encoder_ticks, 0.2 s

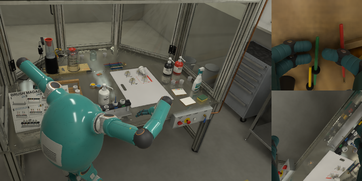R joints 74 132 -58 121 143 -83 -90, 244 -380 343, 4 41 -91, -20 90 39, 126, tips 0 -75 146, 12 74 147, -12 74 147. L joints 84 110 -134 89 -65 45 -165, 172 667 16, -13 2 -99, -80 -60 10, 15, tips 0 16 129, 12 -15 131, -12 -15 131. Torso joints 486. Base. Camera -732 -820 1334, 71 40 -58, 56 -82 11
2890,3547,1384,3426,3678,1101,1027,126,0,-75,146,12,74,147,-12,74,147,3007,3299,528,3058,1305,2563,168,15,0,16,129,12,-15,131,-12,-15,131,486,0,0,2048

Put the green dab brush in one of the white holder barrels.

2890,3547,1384,3426,3678,1101,1027,126,0,-75,146,12,74,147,-12,74,147,3006,3295,528,3055,1309,2561,166,9,0,11,129,12,-11,131,-12,-11,131,486,0,0,2048
